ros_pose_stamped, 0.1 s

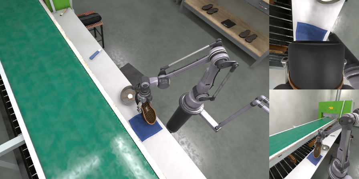R 297 -147 165, -3 18 -98, -98 -21 -1, 83. Camera 689 157 1115, -36 -39 -84, -82 57 9
pose: {position: {x: 0.2973, y: -0.1471, z: 0.1651}, orientation: {x: -0.774, y: 0.626, z: 0.070, w: 0.060}}
gripper: {position: 0.0827}

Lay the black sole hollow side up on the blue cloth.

pose: {position: {x: 0.3002, y: -0.1014, z: 0.1511}, orientation: {x: -0.766, y: 0.620, z: 0.129, w: 0.108}}
gripper: {position: 0.0739}
